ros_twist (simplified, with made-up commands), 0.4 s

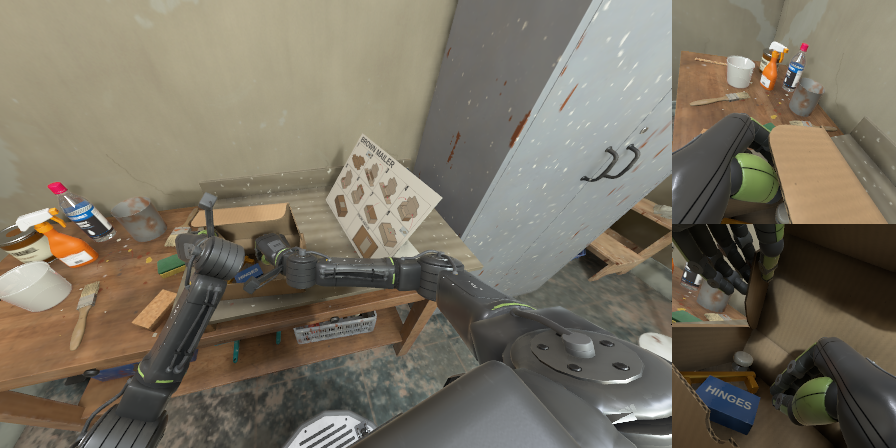R 561 -6 140, 43 25 -87, 87 13 47, 0, tips 14 43 124, 22 52 126, 4 52 125, -13 51 122, -28 53 109. L 598 97 243, 77 -26 -58, -31 -95 2, 0, tips 24 -43 123, 22 -56 126, 7 -52 125, -12 -46 119, -27 -49 108. Base. Head -24 43. Camera 100 -34 660, 67 -30 -68, -41 -91 0

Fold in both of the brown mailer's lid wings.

right_twist: {linear: {x: 0.038, y: 0.062, z: -0.015}, angular: {x: 0.03, y: -0.01, z: -0.03}}
right_gripper: {position: 0.000}
right_thumb: {thumb_x: 0.000, thumb_y: 0.000, thumb_z: 0.000}
right_index: {index_x: 0.000, index_y: 0.000, index_z: 0.000}
right_middle: {middle_x: 0.000, middle_y: 0.000, middle_z: 0.000}
right_ring: {ring_x: 0.000, ring_y: 0.000, ring_z: 0.000}
right_little: {little_x: 0.000, little_y: 0.000, little_z: 0.000}
left_twist: {linear: {x: 0.000, y: 0.000, z: 0.000}, angular: {x: 0.00, y: 0.00, z: 0.00}}
left_gripper: {position: 0.000}
left_thumb: {thumb_x: 0.000, thumb_y: 0.000, thumb_z: 0.000}
left_index: {index_x: 0.000, index_y: 0.000, index_z: 0.000}
left_middle: {middle_x: -0.001, middle_y: -0.004, middle_z: 0.005}
left_ring: {ring_x: 0.000, ring_y: 0.000, ring_z: 0.000}
left_little: {little_x: 0.000, little_y: 0.000, little_z: 0.000}
cmd_vel: {linear: {x: 0.000, y: 0.000}, angular: {z: 0.000}}
head: {pan: 0.00, tilt: 0.00}
